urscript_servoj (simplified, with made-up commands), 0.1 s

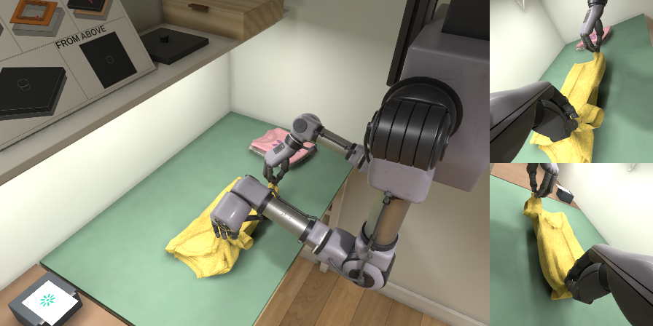R joints -1 -8 104 20 -79 -45, 426 -143 76, -6 4 -100, 71 70 -2, 0, tips 15 49 120, 21 55 125, 5 55 125, -11 51 122, -29 52 110. L joints -5 -5 113 23 -85 -43, 404 164 106, -6 -4 -100, -71 71 2, 0, tips 15 -45 122, 21 -57 126, 5 -56 125, -11 -50 122, -29 -51 109. Torso joints 644. Base. Camera -2 786 938, 41 -68 -61, -85 -52 1
right: servoj([-0.0261, -0.1449, 1.8084, 0.3468, -1.3808, -0.7817])
right: rq_move(255)
right: set_thumb([0.015, 0.049, 0.120])
right: set_index([0.021, 0.055, 0.125])
right: set_middle([0.005, 0.055, 0.125])
right: set_ring([-0.011, 0.051, 0.122])
right: set_little([-0.029, 0.052, 0.110])
left: servoj([-0.0808, -0.0921, 1.9690, 0.3939, -1.4795, -0.7444])
left: rq_move(255)
left: set_thumb([0.015, -0.045, 0.122])
left: set_index([0.021, -0.057, 0.126])
left: set_middle([0.005, -0.056, 0.125])
left: set_ring([-0.011, -0.050, 0.122])
left: set_little([-0.029, -0.051, 0.109])
set_torso([0.644])
set_base([0.000, 0.000, 0.0000])

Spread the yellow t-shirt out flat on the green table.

right: servoj([0.0257, -0.1415, 1.7591, 0.3380, -1.4245, -0.7511])
right: set_thumb([0.018, 0.065, 0.111])
right: set_index([0.020, 0.041, 0.119])
right: set_middle([0.005, 0.048, 0.122])
left: servoj([-0.0217, -0.0899, 1.9149, 0.3868, -1.5251, -0.7160])
left: set_thumb([0.018, -0.067, 0.111])
left: set_index([0.020, -0.040, 0.119])
left: set_middle([0.005, -0.048, 0.121])
